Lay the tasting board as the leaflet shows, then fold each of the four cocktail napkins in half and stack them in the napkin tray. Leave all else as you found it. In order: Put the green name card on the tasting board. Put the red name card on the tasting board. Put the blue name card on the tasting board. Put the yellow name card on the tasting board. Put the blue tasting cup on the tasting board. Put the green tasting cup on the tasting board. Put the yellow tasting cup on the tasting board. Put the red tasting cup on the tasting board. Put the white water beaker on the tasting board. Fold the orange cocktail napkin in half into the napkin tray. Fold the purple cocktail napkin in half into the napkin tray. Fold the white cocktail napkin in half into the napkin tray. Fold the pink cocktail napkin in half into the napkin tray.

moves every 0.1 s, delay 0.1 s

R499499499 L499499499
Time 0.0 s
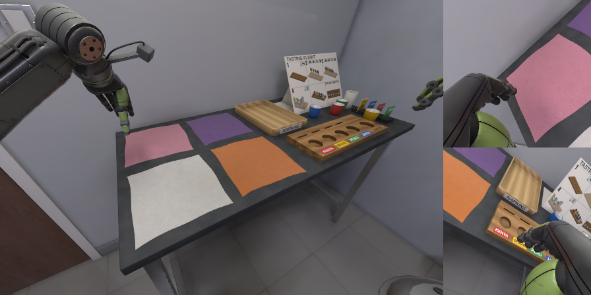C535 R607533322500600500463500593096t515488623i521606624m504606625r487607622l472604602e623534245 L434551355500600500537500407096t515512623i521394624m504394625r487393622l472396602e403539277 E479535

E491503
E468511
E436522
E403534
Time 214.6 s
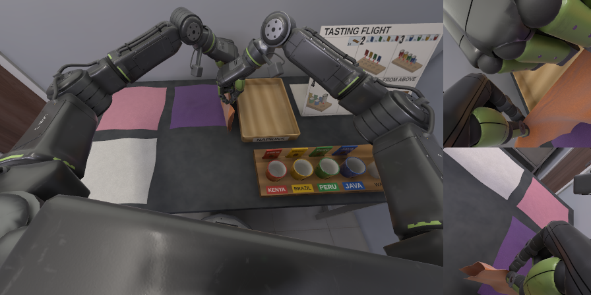C560 R505600349500600500400500495000t515541622i516554624m507545563r490543556l478542551e581565299 L503599387498589545400500496000t515458626i517445626m507455563r490457556l478458550e423567320 E510560

R514501499 L514501499
R514501499 L514501499
R514502499 L514502500
R514503499 L515502500
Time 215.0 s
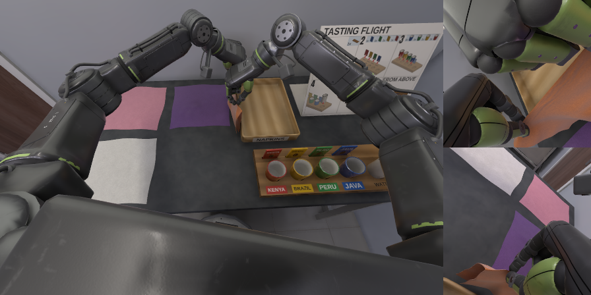C560 R511601349500600500400500495000t515541622i516554624m507545563r490543556l478542551e585566298 L509601387498589545400500495000t515458626i517445626m507455563r490457556l478458550e428567322 E510560

R515502499 L514501499
R515502499 L514501499
R514502499e507498497 L514502500
R514502499 L514502500
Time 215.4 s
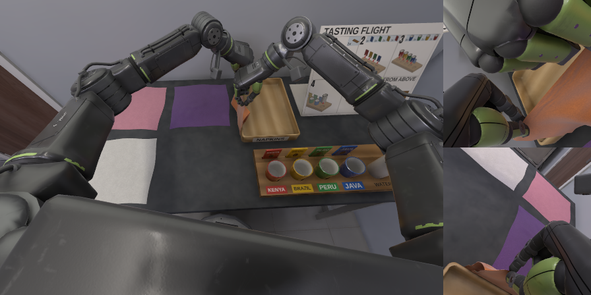C560 R518602349500600500400500495000t515541622i516554624m507545563r490543556l478542551e589566296 L516602388498589545400500495000t515458626i517445626m507455562r490457556l478458550e434567322 E510560

R513501499 L514502499
R513503499 L513503499
R513503499 L513503499
R514503499 L513503500
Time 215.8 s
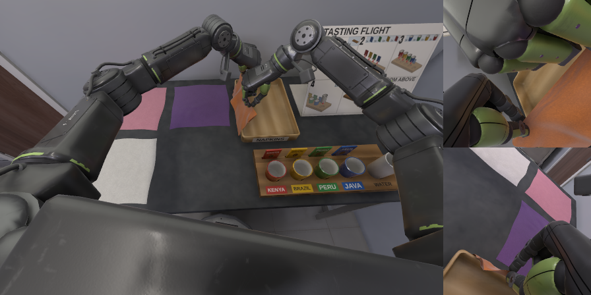C560 R524604350500600500400500495000t515541622i516554624m507545563r490543556l478542551e592567294 L522604388498589545400500495000t515458626i517445626m507455563r490457556l478458550e439568323 E510560

R514504499 L513504500
R512505500 L513505499
R512506500 L512506499
R512506499 L512505499
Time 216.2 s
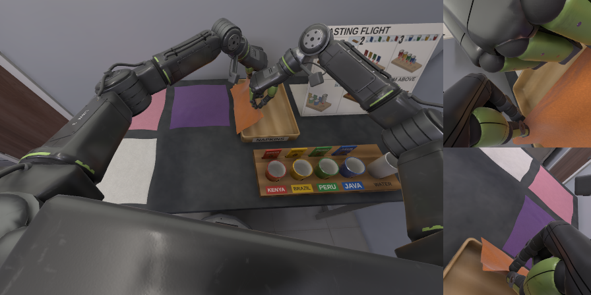C560 R529606350500600500400500495000t515541622i517554624m507545563r490543556l478542551e594568292 L528606388498589545400500495000t515458626i517445626m507455563r490457556l478458550e445569323 E510560

R512505499 L511505500
R510504499 L510504500
R509504499 L509503499
R506503499 L506502499
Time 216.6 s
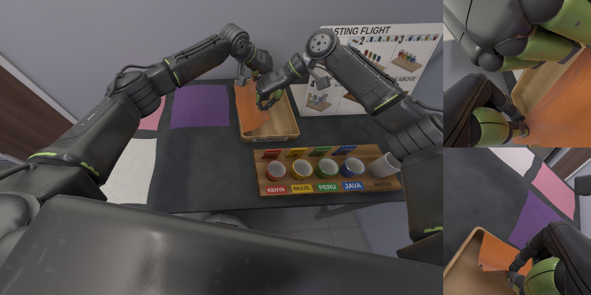C560 R535609350500600500400500495000t515541622i517554624m507545563r490543556l478542551e596569290 L533609388498589545400500496000t515458626i517445626m507455563r490457556l478458550e450569323 E510560

R504501499 L504502499
hold
hold
R499499499
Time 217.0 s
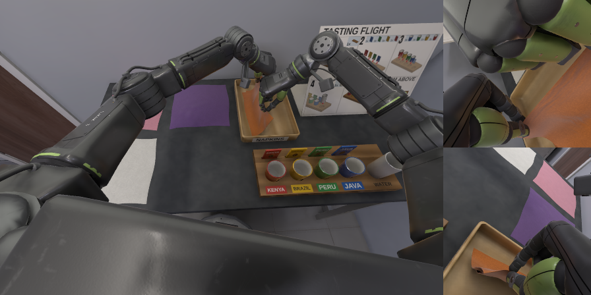C560 R536610350500600500400500495000t515541622i517554624m507545563r490543556l478542551e597570290 L535610388498589545400500495000t515458626i517445626m507455563r490457556l478458550e452569323 E510560

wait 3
R498499498 L498498499
hold
R498498499 L498498499
hold
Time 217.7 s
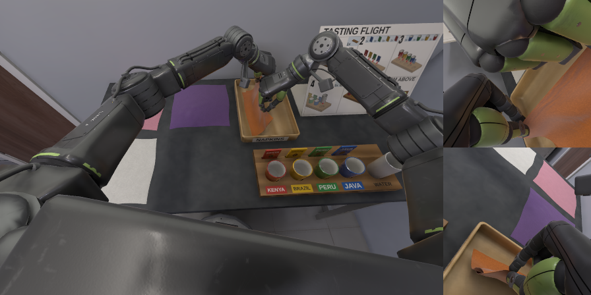C560 R536610350500600500400500495000t515541622i517554624m507545563r490543556l478542551e597570290 L534610388498589545400500495000t515458626i517445626m507455563r490457556l478458550e451569323 E510560

hold
hold
R502501499 L501500499
R504503499 L504502499
R507504499 L507504499
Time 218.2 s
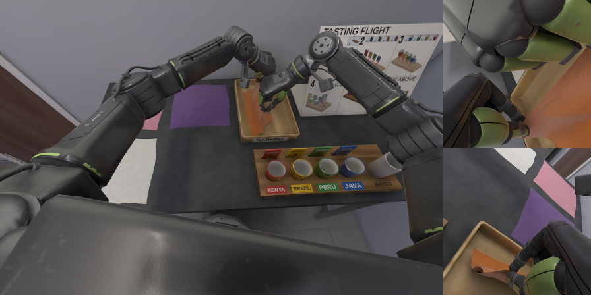C560 R537611350500600500400500495000t515541622i517554624m507545563r490543556l478542551e597570289 L535610389498589545400500496000t515458626i517445626m507455563r490457556l478458550e452570322 E510560

R509505499 L509505499
R510505499 L509506499
R509505499 L508506499
R508506499 L509506499
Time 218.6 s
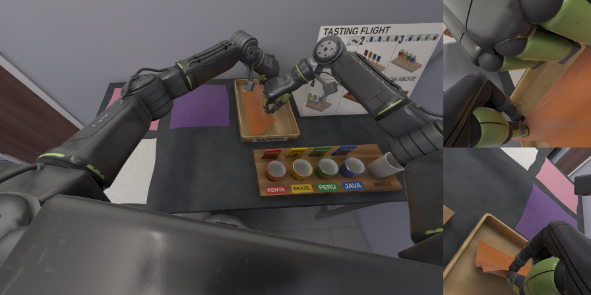C560 R541613351500600500400500495000t515541622i517554624m507545563r490543556l478542551e598571288 L539613389498589545400500496000t515458626i517445626m507455563r490457556l478458550e457570322 E510560

R508507499 L508506499
R508507499 L508506499
R507507499 L507507499
R507507499 L507508499e513498498
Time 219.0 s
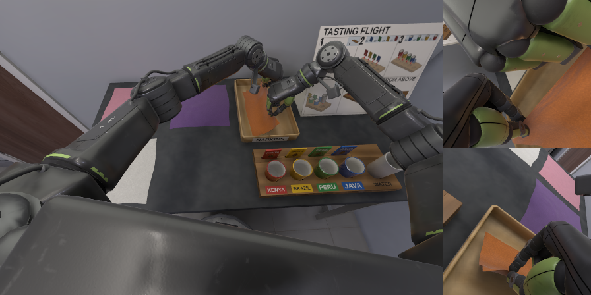C560 R545617351500600500400500495000t515541622i517554624m507545563r490543556l478542551e599572287 L543617389498589545400500496000t515458626i517445626m507455563r490457556l478458550e462571320 E510560

R507508499e501500500 L506508499e511497498
R506508499 L506507499e512498497
R506508499 L505507499e513499497
R506508499 L505508499e513499496
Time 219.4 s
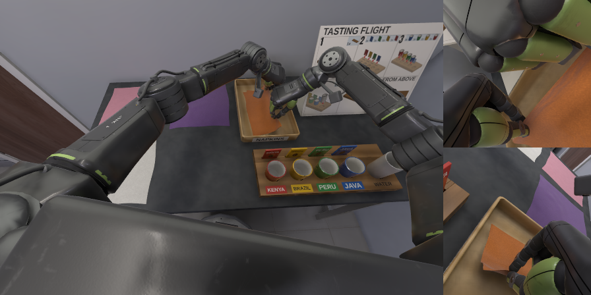C560 R548621351500600500400500495000t515541622i517554624m507545563r490543556l478542551e600573286 L547621389498589545400500496000t515458626i517445626m507455563r490457556l478458550e467570320 E510560

R506508499 L505508499e514499496
R505509499 L505508499e515500495
R504509499 L504508500e515500494
R503508499 L503508499
